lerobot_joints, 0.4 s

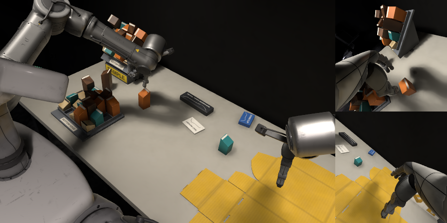R joints 40 95 -19 114 -96 74 -144, 523 -380 263, 0 0 -100, 100 0 0, 104, tips 9 -10 133, 25 112 135, 6 113 135, -11 113 131. L joints 104 49 -112 97 84 -87 142, 708 272 138, 0 0 -100, -23 -97 0, 52, tips 13 -17 134, 25 -85 136, 7 -85 135, -11 -44 71. Torso joints 648. Base. Camera -47 -393 830, 63 43 -65, 60 -80 5
{"right_j1.pos": 40.4, "right_j2.pos": 95.0, "right_j3.pos": -19.1, "right_j4.pos": 114.4, "right_j5.pos": -95.9, "right_j6.pos": 73.8, "right_j7.pos": -144.0, "right_grip.pos": 100, "right_thumb_x.pos": 8.8, "right_thumb_y.pos": -10.0, "right_thumb_z.pos": 133.1, "right_index_x.pos": 24.9, "right_index_y.pos": 112.3, "right_index_z.pos": 134.9, "right_middle_x.pos": 6.5, "right_middle_y.pos": 112.7, "right_middle_z.pos": 135.3, "right_ring_x.pos": -11.4, "right_ring_y.pos": 113.1, "right_ring_z.pos": 131.3, "left_j1.pos": 103.6, "left_j2.pos": 48.9, "left_j3.pos": -112.2, "left_j4.pos": 96.6, "left_j5.pos": 84.0, "left_j6.pos": -87.2, "left_j7.pos": 142.1, "left_grip.pos": 50, "left_thumb_x.pos": 13.1, "left_thumb_y.pos": -16.9, "left_thumb_z.pos": 133.8, "left_index_x.pos": 25.3, "left_index_y.pos": -85.0, "left_index_z.pos": 135.5, "left_middle_x.pos": 7.0, "left_middle_y.pos": -84.8, "left_middle_z.pos": 135.2, "left_ring_x.pos": -10.6, "left_ring_y.pos": -43.6, "left_ring_z.pos": 71.1, "t1.pos": 648.3, "forward.pos": 0.0, "left.pos": 0.0, "turn_left.pos": 0.0}

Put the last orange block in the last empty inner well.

{"right_j1.pos": 40.4, "right_j2.pos": 95.2, "right_j3.pos": -19.0, "right_j4.pos": 114.5, "right_j5.pos": -95.7, "right_j6.pos": 73.8, "right_j7.pos": -144.0, "right_grip.pos": 100, "right_thumb_x.pos": 8.8, "right_thumb_y.pos": -9.9, "right_thumb_z.pos": 133.1, "right_index_x.pos": 24.9, "right_index_y.pos": 112.2, "right_index_z.pos": 134.9, "right_middle_x.pos": 6.5, "right_middle_y.pos": 112.7, "right_middle_z.pos": 135.4, "right_ring_x.pos": -11.4, "right_ring_y.pos": 113.0, "right_ring_z.pos": 131.4, "left_j1.pos": 101.6, "left_j2.pos": 45.6, "left_j3.pos": -112.9, "left_j4.pos": 94.9, "left_j5.pos": 82.3, "left_j6.pos": -85.1, "left_j7.pos": 142.5, "left_grip.pos": 50, "left_thumb_x.pos": 12.5, "left_thumb_y.pos": -16.6, "left_thumb_z.pos": 133.8, "left_index_x.pos": 25.7, "left_index_y.pos": -85.4, "left_index_z.pos": 134.7, "left_middle_x.pos": 6.9, "left_middle_y.pos": -85.4, "left_middle_z.pos": 135.1, "left_ring_x.pos": -10.6, "left_ring_y.pos": -43.6, "left_ring_z.pos": 71.1, "t1.pos": 647.5, "forward.pos": 0.1, "left.pos": 0.0, "turn_left.pos": 0.0}
